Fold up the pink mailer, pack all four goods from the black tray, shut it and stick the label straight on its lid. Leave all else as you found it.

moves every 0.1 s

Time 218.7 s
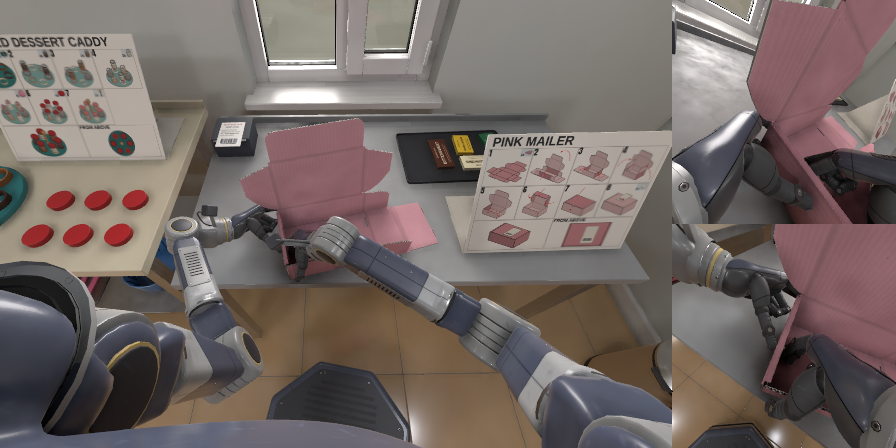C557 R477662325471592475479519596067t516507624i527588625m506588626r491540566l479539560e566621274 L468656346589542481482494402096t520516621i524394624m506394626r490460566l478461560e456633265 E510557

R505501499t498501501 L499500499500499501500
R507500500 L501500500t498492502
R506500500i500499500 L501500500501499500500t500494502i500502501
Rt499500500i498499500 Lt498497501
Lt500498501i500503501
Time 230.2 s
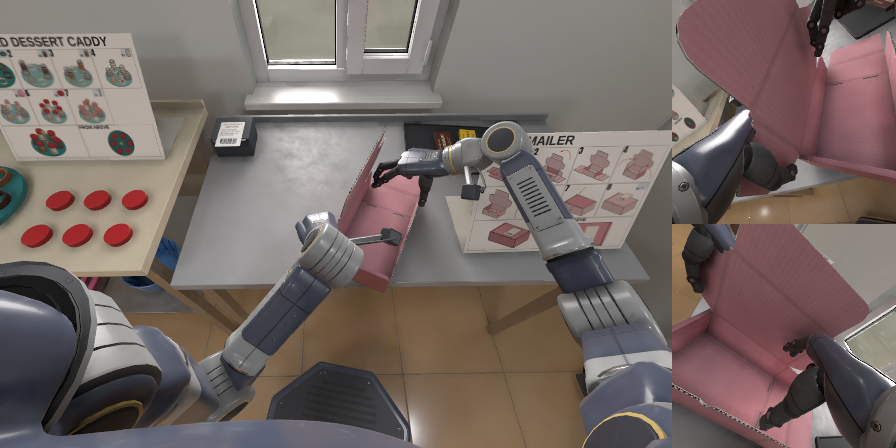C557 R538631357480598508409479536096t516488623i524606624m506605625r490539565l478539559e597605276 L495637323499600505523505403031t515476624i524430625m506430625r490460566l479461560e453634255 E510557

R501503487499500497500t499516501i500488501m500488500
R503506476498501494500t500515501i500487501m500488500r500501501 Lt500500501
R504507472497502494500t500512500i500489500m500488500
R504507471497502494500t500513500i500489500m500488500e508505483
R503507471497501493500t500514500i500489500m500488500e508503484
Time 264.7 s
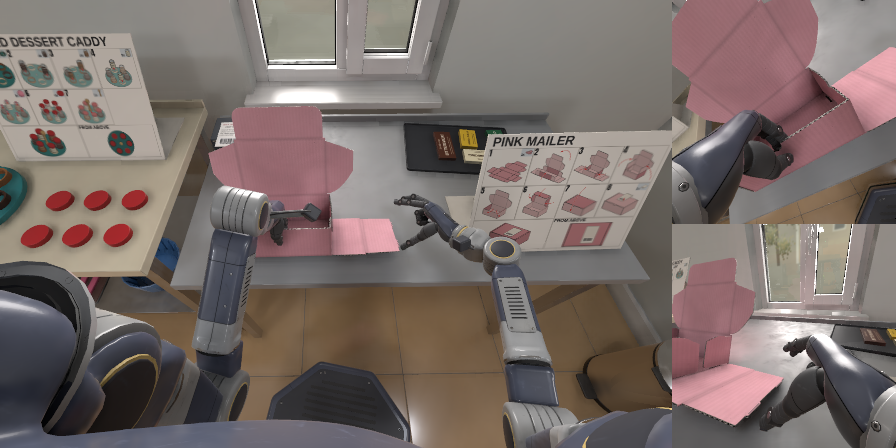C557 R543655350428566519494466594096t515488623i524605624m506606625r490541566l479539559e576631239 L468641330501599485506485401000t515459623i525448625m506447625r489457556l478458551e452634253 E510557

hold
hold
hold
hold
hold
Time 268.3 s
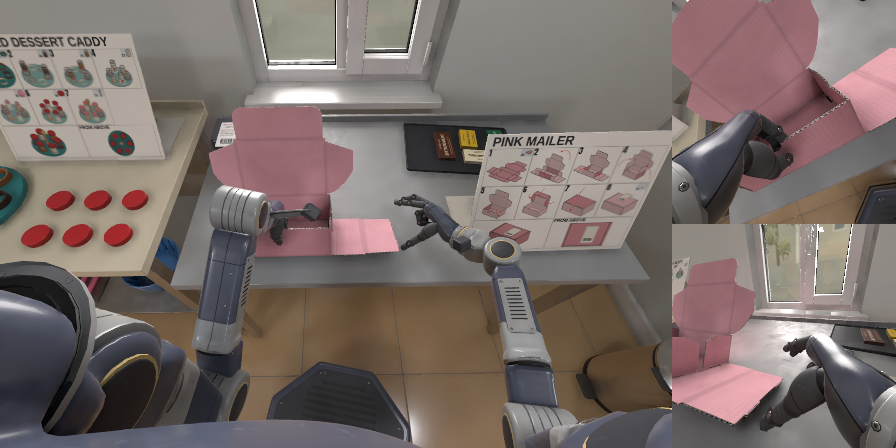C557 R543655350428566519494466594096t515488623i524605624m506606625r490541566l479539559e576631239 L468641331501599486506485401000t515459623i525448625m506447625r489457556l478458551e452634253 E510557

R492501496500501500500
R483502494500503500500
R479501495
R480500497 L500500498
R485499499499498502500 L500507494503502500500
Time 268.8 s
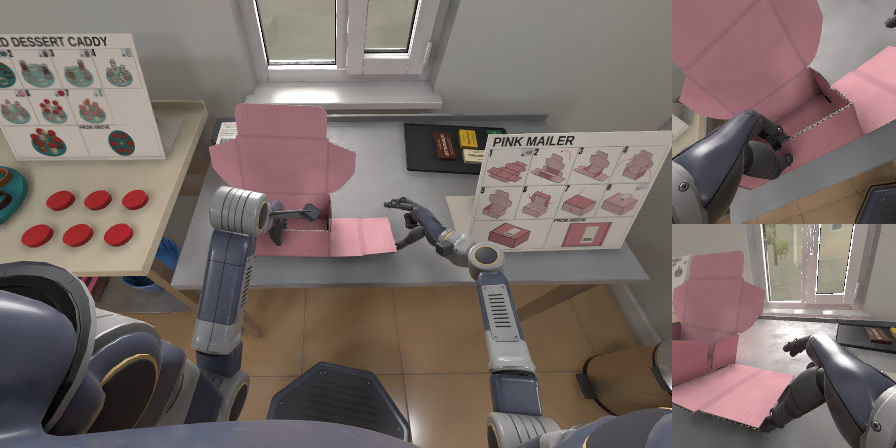C557 R535655348428566521496466594096t511487622i524605624m506606625r490541566l479539559e570633236 L468642330501599486506486401000t515459623i525448625m506447624r489457556l478458551e452634253 E510557

R490497499497497505500 L502514490506503500500
R493496499497497506500t505501501 L503517487506502500500
R493496500497497506500 L503518486506501499500
R494497500497497505500t506502501 L502518488506501499500
R494497500497497505500t505502501 L502518489506500500500i494519490
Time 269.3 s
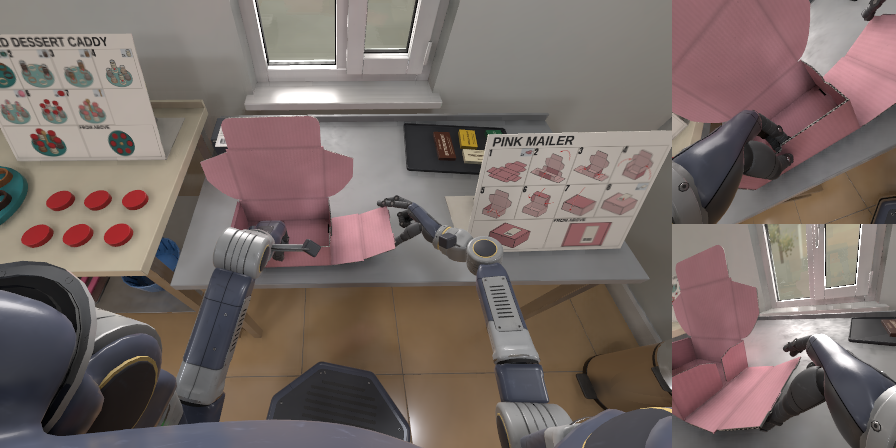C557 R532654348421560512493471596096t516488623i524605624m506606625r490541566l479539559e574631240 L468652325500600497504497400000t515459623i525448625m506448624r489457556l478458551e446632234 E510557

R496495501497497505500 L501519491505500500500
R496496501497497505500 L500519493503501500500
L499514496
R500499500499500501500 L499513497499500500500
Rm498500500 Lt506465480i497518491m499515491
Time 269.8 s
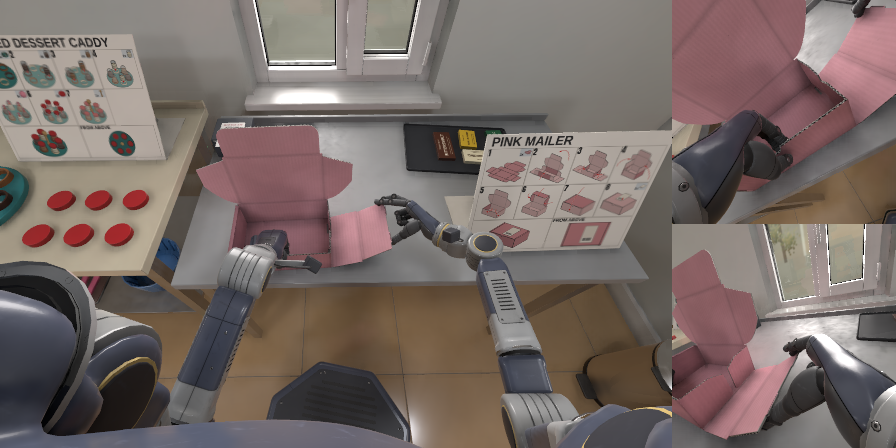C557 R530652349417555507491474596096t516488623i524605624m508606625r490541566l479539559e576630244 L469656324501600504503504400000t514459623i522448625m506448623r489457556l478458551e443629226 E510557

Rt502500500m498500500
Rm498500500
Rm498500500
L500513497498500501500
hold
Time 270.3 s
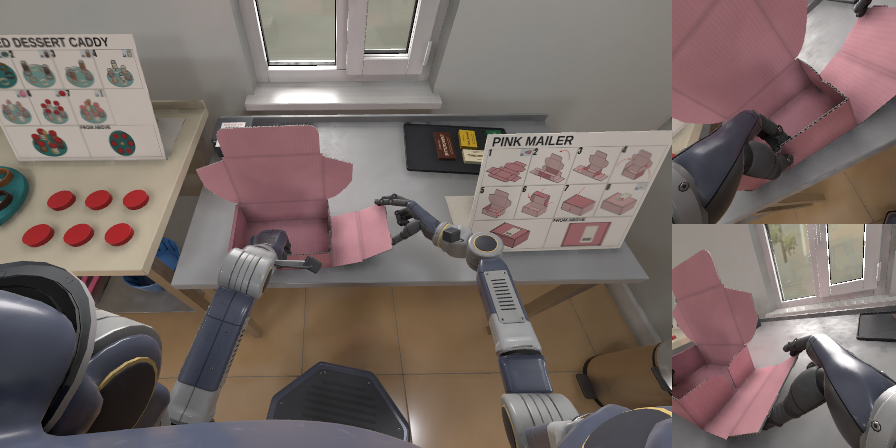C557 R531652349417555508491474596096t516489623i524605624m506606625r490541566l479539559e576630244 L468656324500600504504504400000t515459623i526448625m505448623r489457556l478458551e444629226 E510557

Rt502499500
hold
Rt502499500
hold
R500500501
hold
R498500506499499500500
R493501516498496500500e518490525 L500513497498500500500
R486502521496494499500 L500513496498499500500
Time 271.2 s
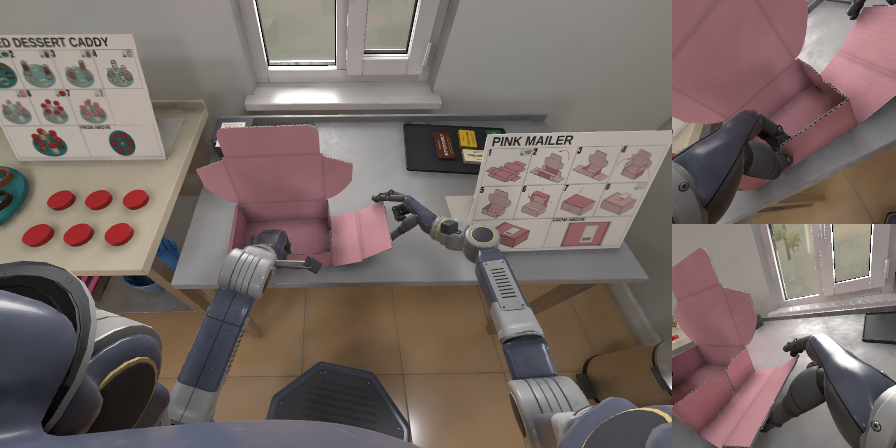C557 R529652354417555503487475596096t516486623i524605624m505606625r490541566l479539559e580628249 L468656324501600505505505400000t515459623i526448625m505448623r489457556l478458551e443629226 E510557

R480503518495494498500t502502501 L500513496499499501500
R476503513495495498500m501500500
R475503508495495498500 L500512496499500500500
R474503506495496498500 L500513496499499500500
R474504506495496498500t500501500 L500513496
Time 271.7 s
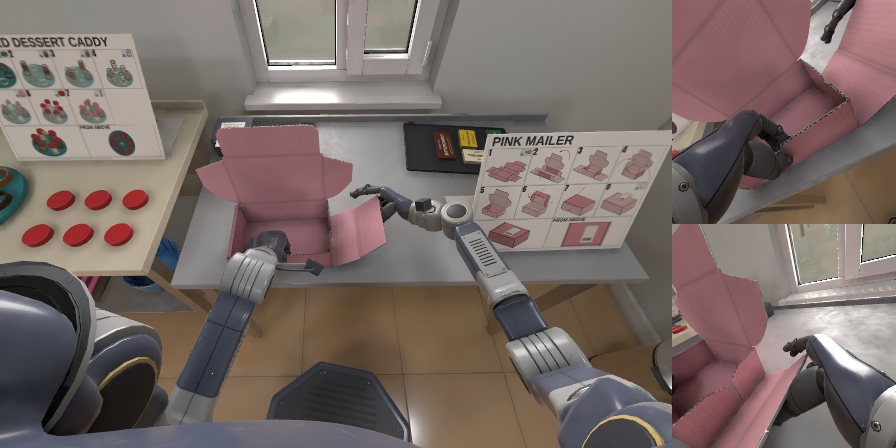C557 R515654358419557489476485596096t517488623i524605624m506606625r490541566l479539559e582622264 L468656324500600507507507400000t515459623i526448625m505448623r489457556l478458551e443628224 E510557

R474503505494495499500
R474499503493495502500t500501500 L500513496498500500500
R473498500492494505500
R475497498491494506500
R477496495490496505500e493492515
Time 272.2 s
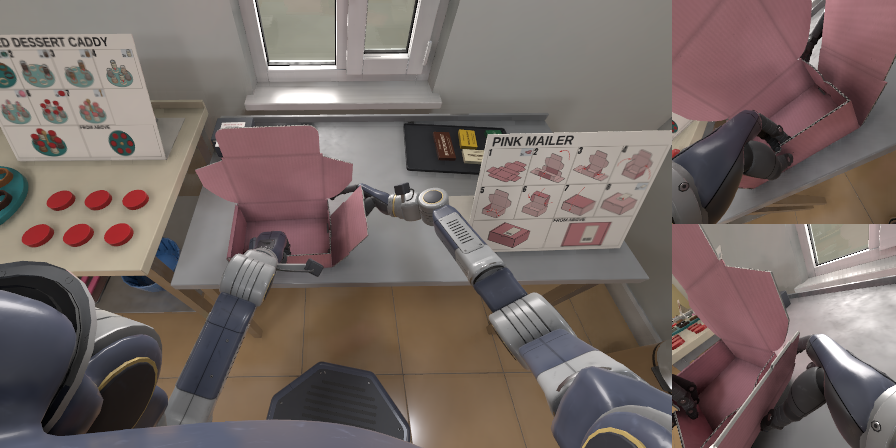C557 R502653358418549471466498594096t514488623i524605624m506606625r490541566l479539559e577618276 L468656324501600507507507401000t515459623i526448625m505447623r489457556l478458551e443628223 E510557

R479496492488498504500e496495509
R484498489488501503500e500501499
R489500488490507500500t503501500
R494498491489508497500
R498494498485503495500t503500500
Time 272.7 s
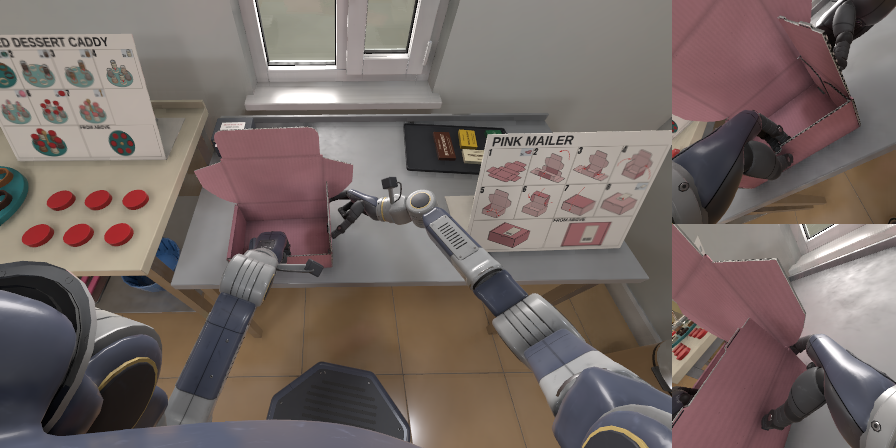C557 R496651353415541466472519594096t513489623i524606624m506606625r490541566l479539559e578617275 L468656324501600507507507401000t515459623i526448625m505448623r489457556l478458551e443628224 E510557

R499492503483499494500t504500500
R498492505482498494500t505502500
R498492504483501495500t504503500
R496493503486505496500
R495497500492510497500t504502500
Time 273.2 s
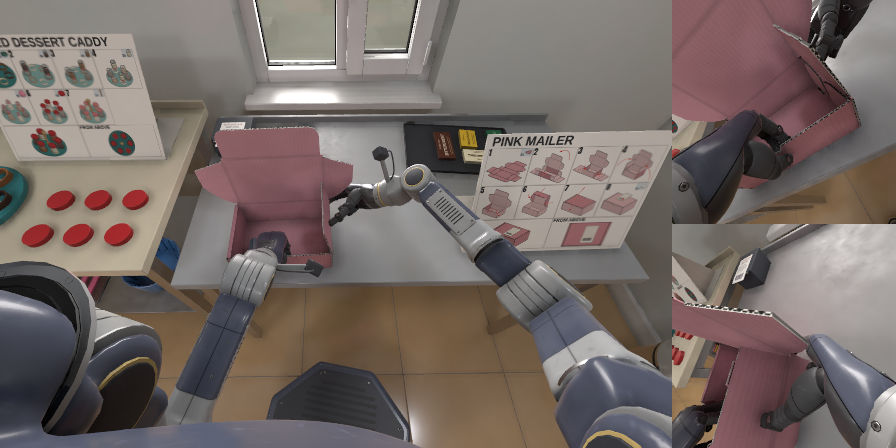C557 R495647355418537457478548585096t515491622i524605624m506608625r490541566l479539559e579609285 L468656324501600507507507401000t515459623i526448625m505448623r489457556l478458551e443628223 E510557

R494500497499514499500t503501500m500497500e513507486
R493502494505516501500e514513478
R492504493511514501500m500496501
R492506492515510501500t504500501
R494508493517506501500
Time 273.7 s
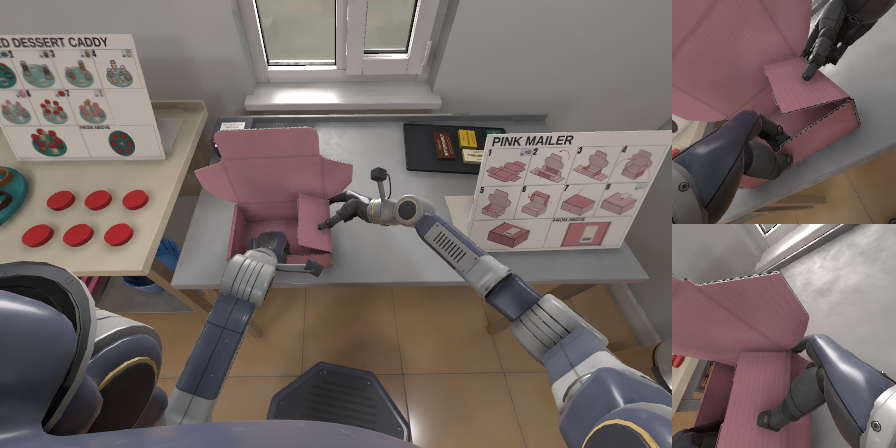C557 R492649353410539484497533594096t521490622i524606624m506606625r490541566l479539559e584615274 L468656324501600507507507401000t515459623i526448625m505448623r489457556l478458551e443628223 E510557

R496508494514503500500t498502500
R497506496508501499500t495502500
hold
Rt493501500
Rt492501500m499500500
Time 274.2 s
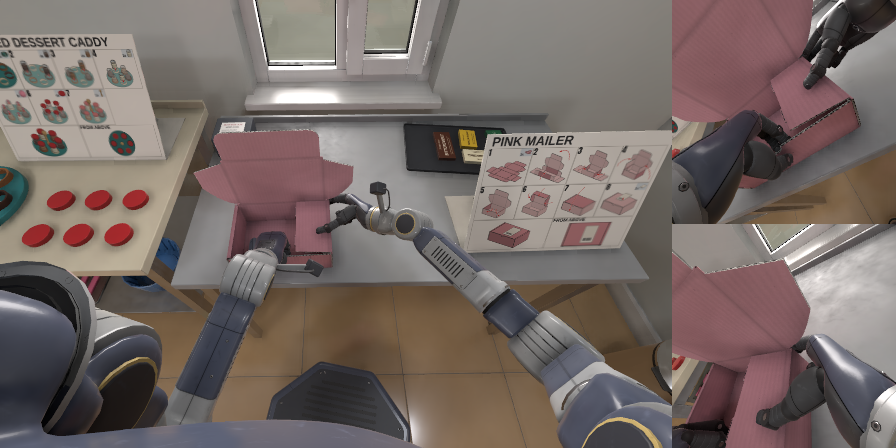C557 R492650353409541489500524597096t522492622i523607624m506605626r490541566l479539559e583619269 L468656324501600507507507401000t515459623i526448625m505448623r489457556l478458551e443628223 E510557

R498502498501500500500
Rt492501500
Rt492501500m500501500
Rt491500500i501498501
hold
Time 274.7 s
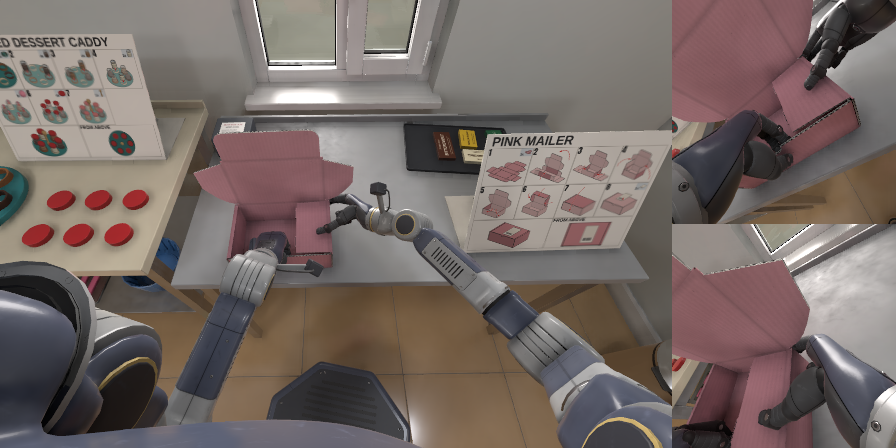C557 R492650353409540490500524597096t519492623i524608624m506606626r490541566l479539559e583620268 L468656324501600507507507401000t515459623i526448625m505448623r489457556l478458551e443628223 E510557

Rt491500500
R499503499i500496501
R500504500502498499500t492501499
R500503501503497499500t492501499 L500510498497500501500t503477490i496510495m500510495
R500502501 L500502499496500501500t500496499i499502499m500502499
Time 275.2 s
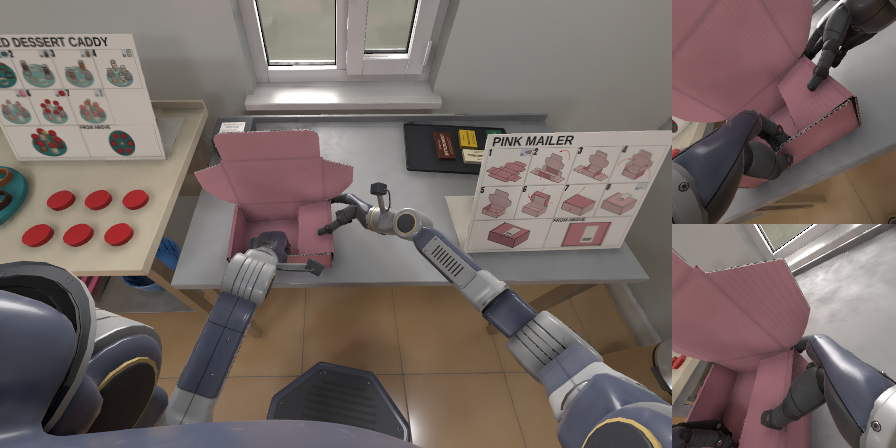C557 R492651353409540489498523597096t515493623i524604624m506606626r490541566l479539559e583619269 L468655324500600506507506400000t515459623i525447625m506447624r489457556l478458551e443628224 E510557

L499489499496500500500t500501500i500499500m500499500
Ri500498501 L499471501496500500500t500502500i500498500m499498500
Ri500497501 L498459504498500498500t500502500i500497500m500497500
Rt493501500 L497464509500499494500t500505499i500493500m500494500r500501501l500501501
Ri500496501 L496475516502497490500t500514500i500486500m500486501r500501502
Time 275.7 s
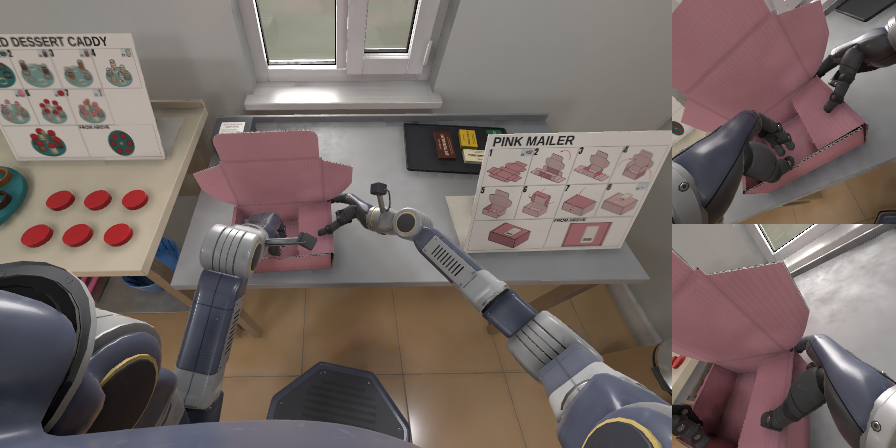C557 R492651353409540488498523597096t515491622i523602625m506606626r490541566l479539559e583619268 L468640326506600503509502400009t515465624i526441625m505442624r490458556l478459551e447632235 E510557

L495484521504496487500i500487500m501488501r500502506l501502505
Ri500497501 L495490522506495486500i499491501m501492501r500501504l501501504
L496491521506495485500i498497500r500501506l501502504
Ri501497501 L504492519505496487500m500498500r500501505l501500504
L521496513504497492500i499500500m500499500
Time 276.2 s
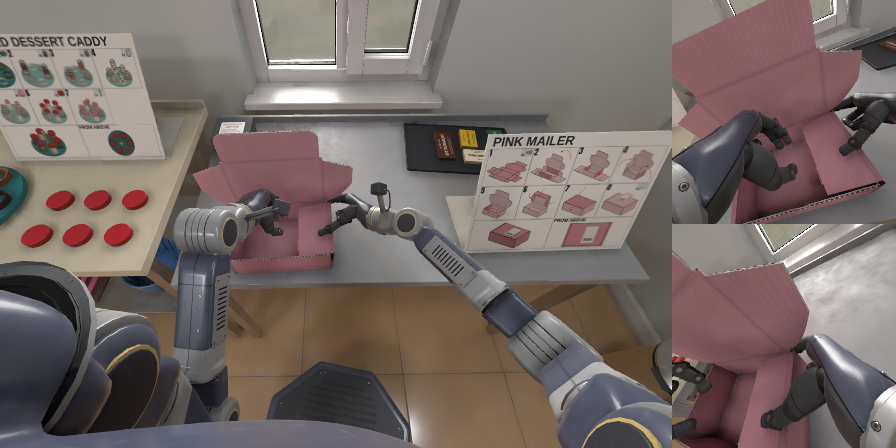C557 R492651353409541488498523597096t515491623i523600626m506606626r490541566l479539559e583619268 L469635338530594513518508402030t515476624i524431625m506430625r490460565l479461558e451633242 E510557

L532505507l500500502
L530521503501500499500r500500501l500500501
L521531501
L511529499
L504524499
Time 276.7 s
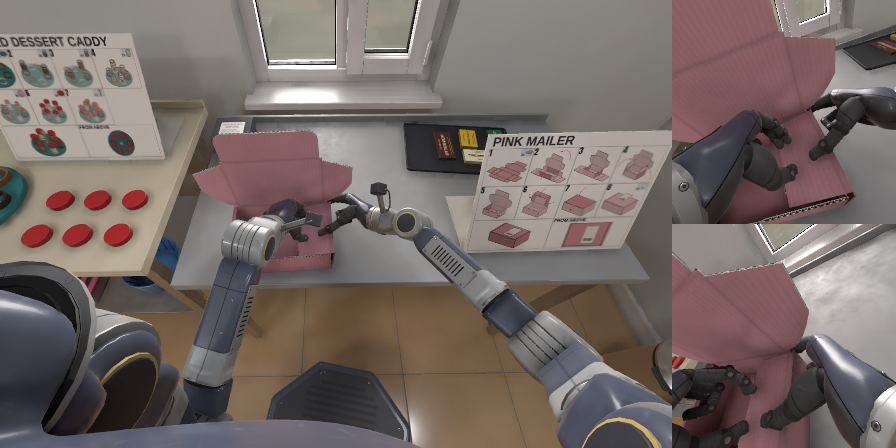C557 R492651353409540488498523597096t515491623i524600626m506606626r490541566l479539559e583619268 L481647340532594514519509402031t515476624i524430625m506430625r490460566l478461559e448633238 E510557

Rt494502500 L503523499
Rt495502500 L503520499t500500501
Ri500498500 L501511499
Rt498501500
hold
Rt499501500 Lt499502500
Rt500501500i500499501
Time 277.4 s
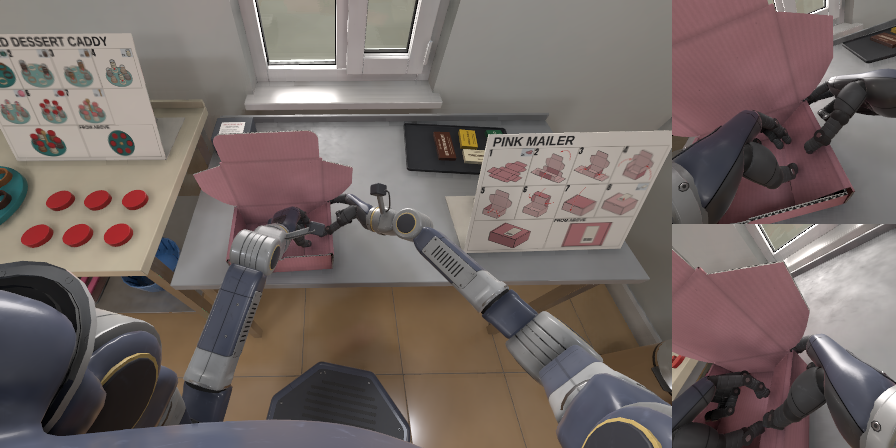C557 R492651353409541489498523597095t513492623i523599626m506606626r490541566l479539559e583620268 L482653340532594515519509402030t516475625i524430625m506430625r490460566l478461559e447632235 E510557

Ri500498501
R500500498 Lt499502500
Rt500500501
Rt501500500
R499499498i500499500
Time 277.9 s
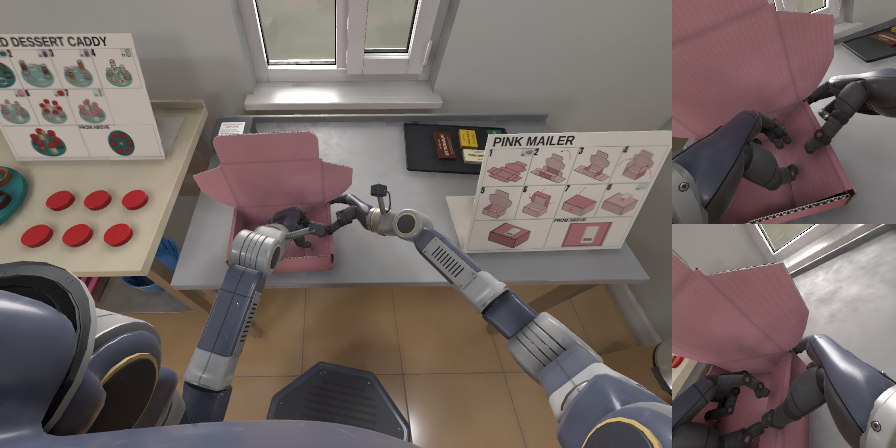C557 R492651352409541489498522597096t514491623i523598626m506606626r490541566l479539559e583620268 L482653340532594514519509402032t515477624i524430625m506430625r490460566l478461559e447632235 E510557

hold
Ri500500499
hold
Ri500501500
Rt500498501i500500501 Lt500499500
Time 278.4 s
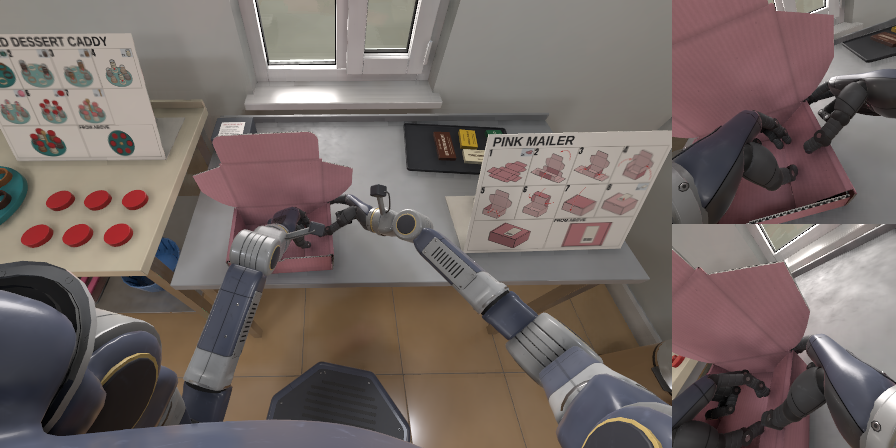C557 R492651352409541489498522597095t515492623i523599626m506606626r490541566l479539559e583620267 L482653340532594514519509402032t515477624i524430625m506430625r490460566l478461559e447632235 E510557

Rt500496501i500498501 L500501499
Rt500496500
L500500499
R500499499499499500500
R501496502492497499500
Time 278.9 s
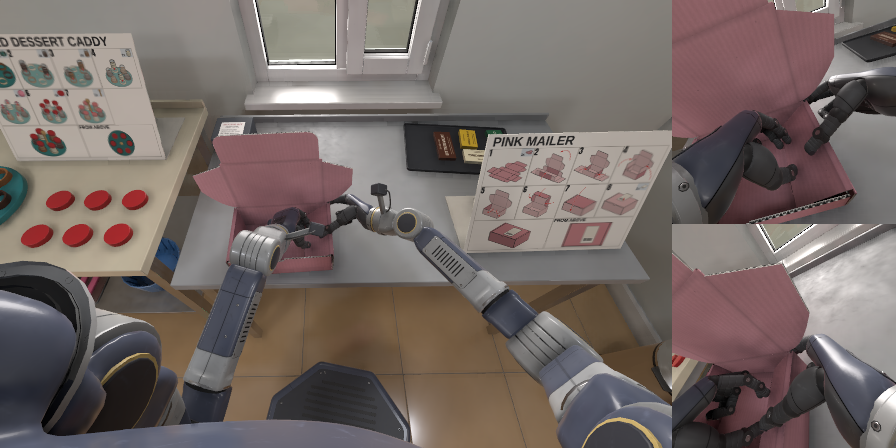C557 R492651352410540486496525597096t515488623i523597626m506606626r490541566l479539559e583620268 L482653340532594514519509402031t514476624i524430625m506430625r490460566l478461559e447632235 E510557

R503493505487494499500 L501501500500499500500t501499500
R506494507489489499500i501500500
R507497508494484499500i501506499
R508500511500483500500i501508498 L500501499t501500500
R507502511506486502500i500507498 L500501499
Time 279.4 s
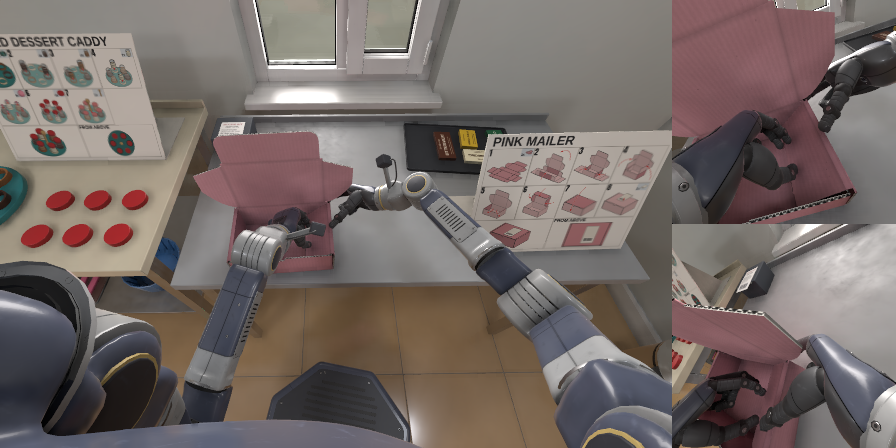C557 R496649357417539460474536590096t515487623i524603625m506606626r490541566l479539559e580611282 L482654340532594514520508402031t515476624i524430625m506430625r490460566l478461559e447632235 E510557

R505505508511492503500 L500501499500499500500
R502507504514498503500 L501501499
R498507499512506503500e501514484
R496504497508511502500 L502502499
R497501497504508501500 L505508499498503499500
